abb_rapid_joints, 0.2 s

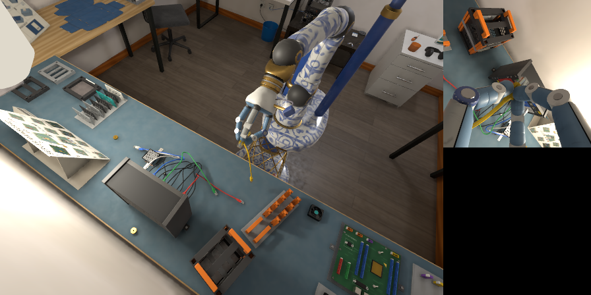R joints 21 -5 3 98 16 39 39, 567 -114 474, 77 -6 -64, 25 -89 38, 4, tips 0 -14 146, 2 2 141, -12 8 146. Torso joints 514. Base. Camera 903 -55 953, -49 -18 -85, -44 89 7
MoveAbsJ [20.9,-5.4,3.1,97.7,16.4,39.3,39.1], vmax, fine, tool0;
g_MoveTo 4.4;
Set_thumb [0.0,-13.8,145.8];
Set_index [2.4,1.5,140.7];
Set_middle [-11.8,7.6,146.4];
Set_torso [514.4];
Set_base [0.0,0.0,0.0];

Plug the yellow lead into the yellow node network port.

g_MoveTo 0.0;
Set_thumb [0.0,-5.9,142.7];
Set_index [1.3,1.4,140.6];
Set_middle [-3.9,-1.4,141.4];
Set_base [0.0,-0.1,0.0];
